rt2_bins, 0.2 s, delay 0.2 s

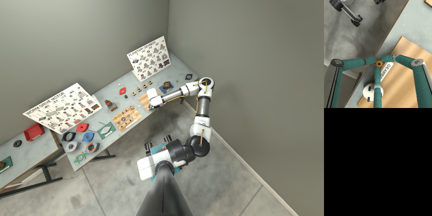R 464 -84 13, 0 0 -100, 94 34 0, 15, tips 0 -10 199, 13 7 199, -15 8 199. Base. Camera 87 -25 1011, 34 -12 -93, -33 -94 0

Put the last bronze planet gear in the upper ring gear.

0 138 118 144 128 128 122 250 128 128 128 128 129 128 128 128 128 128 128 128
